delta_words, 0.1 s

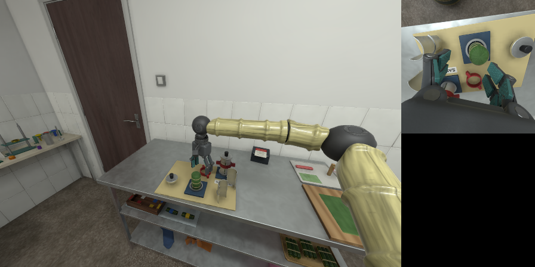R 6 436 564, 1 100 1, -78 0 63, 79. Base. Camera 593, 0 40 92, 100 0 0

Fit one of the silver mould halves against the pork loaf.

R right 57 up 2 away 2 cw 5 B500500500
